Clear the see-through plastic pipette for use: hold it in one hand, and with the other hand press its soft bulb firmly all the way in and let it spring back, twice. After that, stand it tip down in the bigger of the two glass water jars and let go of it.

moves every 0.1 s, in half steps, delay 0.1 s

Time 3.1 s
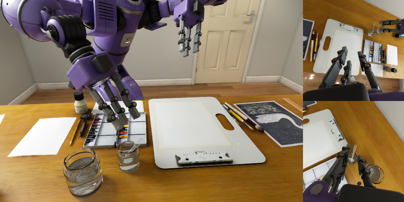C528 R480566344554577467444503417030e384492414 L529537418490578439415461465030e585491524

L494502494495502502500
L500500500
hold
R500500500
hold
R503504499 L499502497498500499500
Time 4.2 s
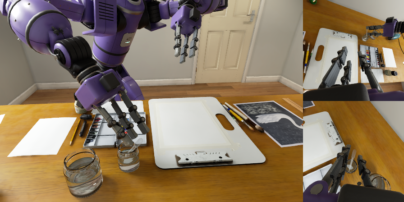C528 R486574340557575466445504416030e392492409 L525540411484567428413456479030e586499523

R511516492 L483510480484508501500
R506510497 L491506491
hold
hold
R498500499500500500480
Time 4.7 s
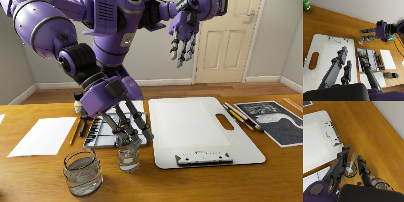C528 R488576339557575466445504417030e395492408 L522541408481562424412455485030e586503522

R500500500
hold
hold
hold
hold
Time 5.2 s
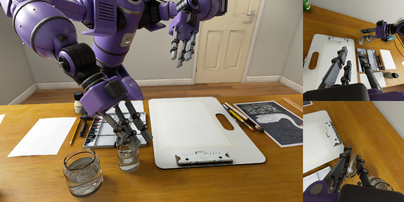C528 R488576339557575466445504417011e395492408 L522541408481562424412455485030e586503522

hold
hold
R501488498 L491506484491504500500
R505474496498500499500 L478512468482508500500
R506462494497500496500 L469516456476512499500e493548478
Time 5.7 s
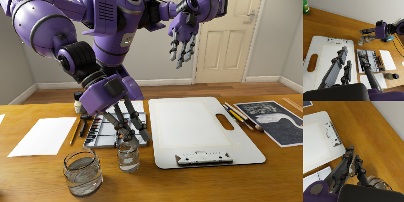C528 R488574339557575466445503416011e394492408 L520542405479557421412454490030e586507520

R506454492496498495500 L464518447470514500500e487562473
R507444490494498494500 L460520443470514502500
R509436491492498494500 L459522440468514501500
R505428496493498492500 L459522440466514500500
R500424500491498491500 L459520440466516500500e463602471
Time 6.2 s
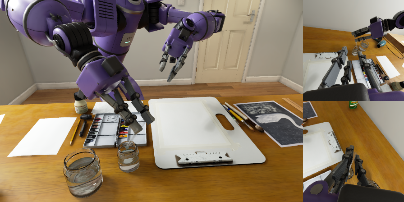C528 R490557337562569462447502415011e389492411 L510548389468533411412455515030e580527512

R495426504491498491500 L458520439466516500500e451608472
R494428508492496489500e463516519 L457522436468514501500e440606468
R494434508492496489500 L454520428472512501500e429586455
R492446507491498491500 L452518420478510500500e423558444
R494454506492498494500 L454512417485506499500e425524436
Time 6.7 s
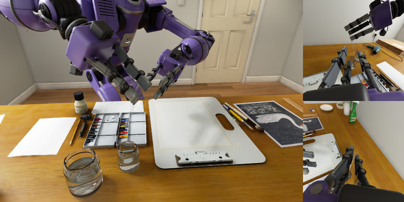C528 R488539338568560458448499414011e379495416 L498553370455509411416462538030e564549500

R494464506496498495500 L458508421493502501500e433498435
R498480504497498496500 L465504434e444486443
L474504450500498500500e456484459
L487500473
hold
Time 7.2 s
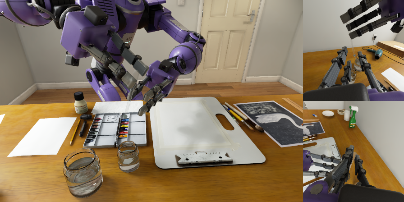C528 R487534339571557458450499414011e377496417 L489555355454506411416464541030e551546487

L503500499
hold
L497500496
R500500500 L491502484
L484502471498500499500
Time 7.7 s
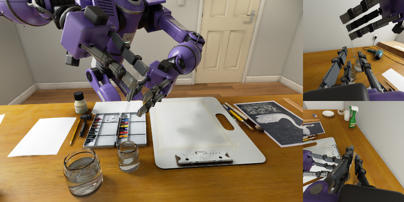C528 R487534339570557458450498414011e377496417 L489555353455506411416463540030e550545485

L481502467498498499500
L483502468
L485502472
L490500477
L495502488500500500500
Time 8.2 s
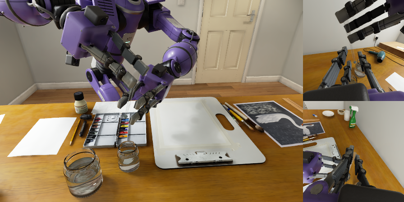C528 R487534339570557458450498414011e377496417 L485555345455505411416464540030e541541479

hold
L500500500
L500500500500500500477
hold
hold
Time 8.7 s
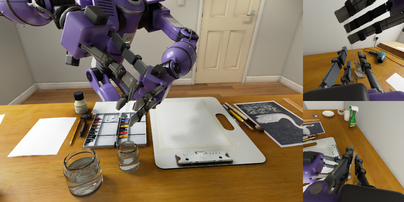C528 R487534339570557458450499414011e377496417 L485555344455505411416464540030e540540478

hold
hold
hold
hold
hold
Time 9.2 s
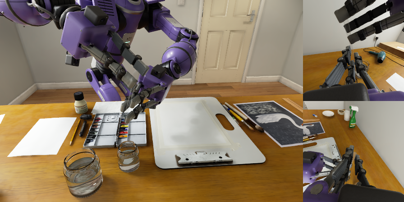C528 R487534339570557458450499414011e377496417 L485555344455505411416464540006e540541478

hold
hold
R500500500500500500519
hold
hold
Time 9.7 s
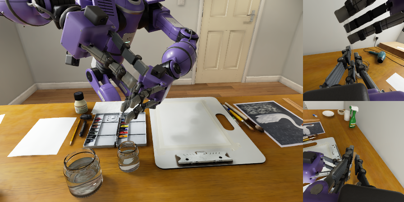C528 R487534339570557458450499414013e377496417 L485555344455505411416464540006e540541478

hold
hold
hold
R502504501500506500500
R503508504501518498500
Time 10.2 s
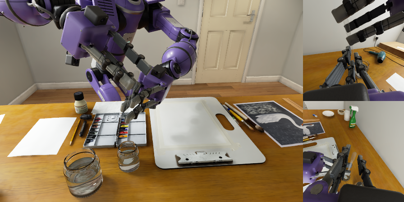C528 R487534339570557457448499415030e377495417 L485555344455505411416464540006e540540478

R503508506501518498500
hold
R500500500500502500500
R500500500
hold
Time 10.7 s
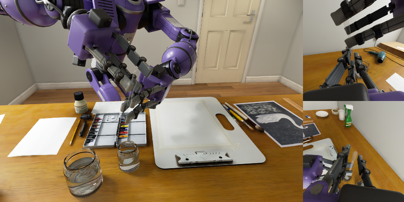C528 R488535340566557451441499419030e377495417 L485555344455505411416464540006e540540478

hold
R500500500500500500470
hold
hold
hold
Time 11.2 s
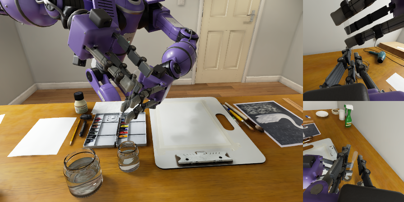C528 R488535340566557451441499419030e377495417 L485555344455505411416464540006e540541478

hold
hold
hold
hold
hold
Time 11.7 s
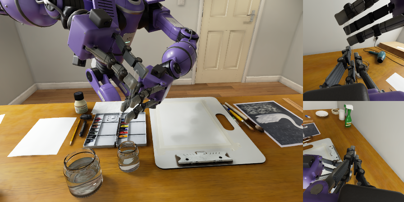C528 R488535340566557451441499419005e377495417 L485555345455505411416464540006e541540478

hold
R501500503501500498524
hold
hold
hold
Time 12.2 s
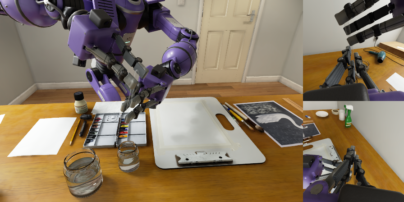C528 R488535340566556451441499419005e377495417 L485555345455505411416464540006e541541478

hold
R500500500
hold
hold
hold
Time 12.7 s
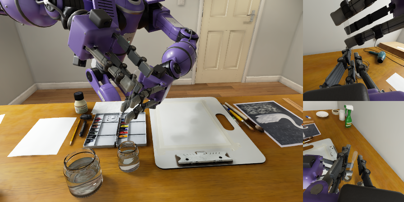C528 R488535340567556451441499419030e377495417 L485555344455505411416464540006e540540478

R500500500500500500470
hold
hold
hold
hold
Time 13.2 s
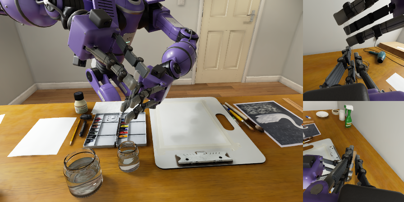C528 R488535340567556451441499419006e377495417 L485555345455505411416464540006e541540478

hold
R501500503502500501500
hold
hold
R499500502503500499524
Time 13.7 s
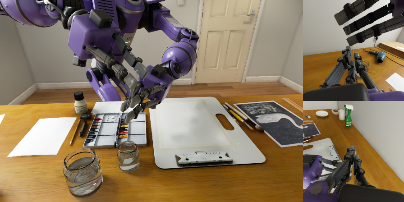C528 R488535340566557451441499419005e377495417 L485555345455505411416464540006e541541478

hold
hold
hold
hold
hold
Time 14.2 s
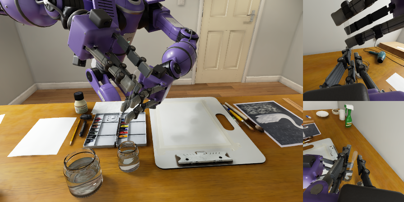C528 R488535340567557452441500419030e377495417 L485555344455505411416464540006e540540478

R501498498
R501494498
R500490500
hold
hold
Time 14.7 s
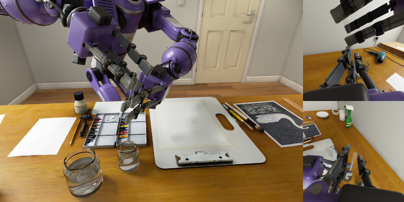C528 R488534340567557452441500419030e377495417 L485555344455505411416464540006e540540478

hold
R500500500500500500480
hold
hold
hold
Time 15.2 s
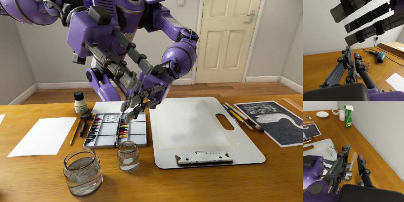C528 R488534340567557452441500419029e377495417 L485555344455505411416464540006e540541478

hold
hold
R500500500
hold
hold
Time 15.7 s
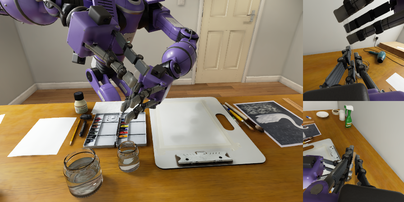C528 R488534340566557452441500419011e377495417 L485555345455505411416464540006e541540478

hold
L500500500500500500530
hold
hold
hold
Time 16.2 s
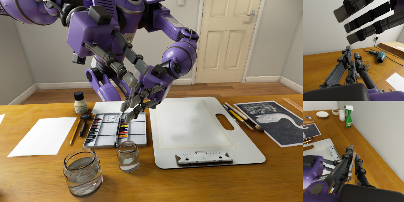C528 R488534340566557452441500419011e377495417 L485555345455505411416464540008e541540478

hold
hold
hold
hold
R494504494 L505500512
